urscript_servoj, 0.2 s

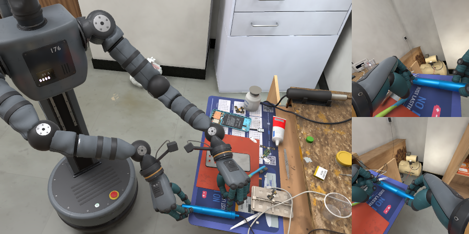R joints 66 -13 -97 44 -161 53 -42, 599 148 22, 37 52 -77, 82 -58 0, 9, tips 14 31 124, 23 55 125, 5 56 125, -10 43 56, -22 42 51. L joints 42 22 -12 45 80 -30 -46, 674 243 38, 47 -32 -82, -85 7 -52, 0, tips 21 -44 80, 17 -47 124, 7 -44 74, -10 -40 67, -22 -39 60. Torso joints 588. Camera 891 -103 820, -56 40 -73, 59 81 0
servoj([1.1605, -0.2211, -1.6973, 0.7762, -2.8114, 0.9204, -0.7352]) # right
rq_move(230) # right
set_thumb([0.014, 0.031, 0.124]) # right
set_index([0.023, 0.055, 0.125]) # right
set_middle([0.005, 0.056, 0.125]) # right
set_ring([-0.010, 0.043, 0.056]) # right
set_little([-0.022, 0.042, 0.051]) # right
servoj([0.7373, 0.3910, -0.2130, 0.7824, 1.4003, -0.5304, -0.8090]) # left
rq_move(255) # left
set_thumb([0.021, -0.044, 0.080]) # left
set_index([0.017, -0.047, 0.124]) # left
set_middle([0.007, -0.044, 0.074]) # left
set_ring([-0.010, -0.040, 0.067]) # left
set_little([-0.022, -0.039, 0.060]) # left
set_torso([0.588])

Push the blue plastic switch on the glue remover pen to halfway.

servoj([1.1603, -0.2211, -1.6976, 0.7754, -2.8107, 0.9189, -0.7364]) # right
rq_move(255) # right
set_thumb([0.012, 0.052, 0.117]) # right
set_index([0.022, 0.049, 0.123]) # right
set_middle([0.005, 0.043, 0.119]) # right
set_ring([-0.011, 0.043, 0.056]) # right
servoj([0.6655, 0.4169, -0.2447, 0.9256, 1.3106, -0.5073, -0.6504]) # left
set_thumb([0.021, -0.045, 0.081]) # left
set_index([0.017, -0.049, 0.125]) # left
